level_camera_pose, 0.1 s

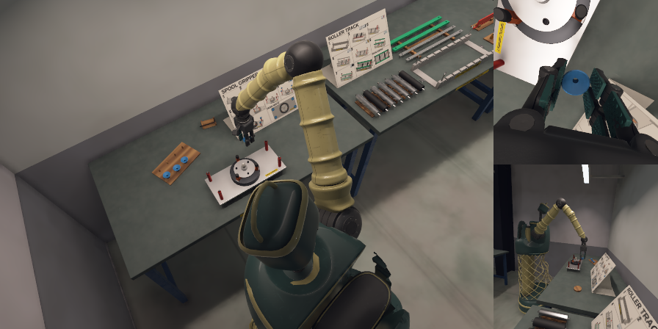R -137 1274 1001, 0 100 1, -66 -1 75, 36. Base. Camera 2289, -9 83 55, 99 11 0
R466819500500600501434499575036 B500500500

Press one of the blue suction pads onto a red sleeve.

R477816499500600501434500575027
